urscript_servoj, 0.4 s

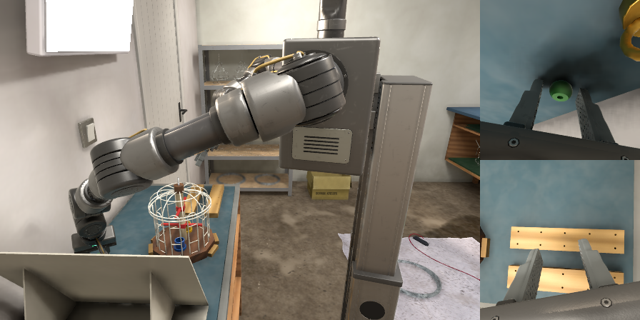R joints 91 50 -117 112 -38 -22 -67, 548 -275 1020, 42 24 -87, 49 -87 0, 44. L joints 69 17 -114 47 -25 8 -97, 691 179 853, 34 -34 -88, 71 71 0, 41. Torso joints 899. Base. Camera 22 800 1451, 29 -90 -34, -95 -30 -1
servoj([1.5821, 0.8798, -2.0462, 1.9551, -0.6605, -0.3918, -1.1765]) # right
rq_move(152) # right
servoj([1.1957, 0.2966, -1.9881, 0.8148, -0.4423, 0.1411, -1.6860]) # left
rq_move(161) # left
set_torso([0.899])
set_base([0.000, 0.000, 0.0000])

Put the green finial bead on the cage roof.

servoj([1.1949, 0.2940, -1.9885, 0.8090, -0.4424, 0.1444, -1.6868]) # left
rq_move(254) # left
set_base([0.000, 0.000, -0.0001])
